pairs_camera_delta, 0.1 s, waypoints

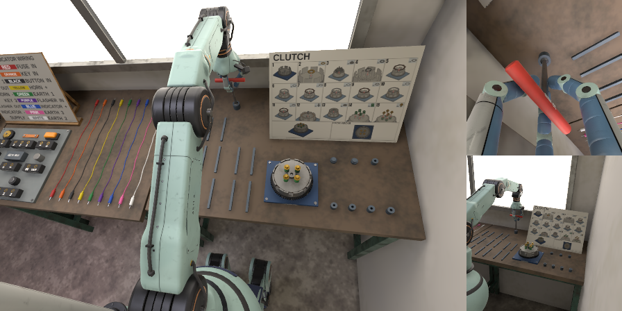R -6 -257 926, 17 47 87, -93 37 -1, 13, tips 0 -16 146, 11 7 147, -12 7 147. Base. Camera 810, -18 -47 -87

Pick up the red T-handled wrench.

position x=+0 y=+0 z=+0 rotation rx=+0.4 ry=+0.0 rz=+0.1 grip=-9 thumb thumb_x=+0 thumb_y=+4 thumb_z=+1 index index_x=-5 index_y=-3 index_z=+0 middle middle_x=+5 middle_y=-3 middle_z=+0 | base forward=+0 left=+0 turn_left=+0.0
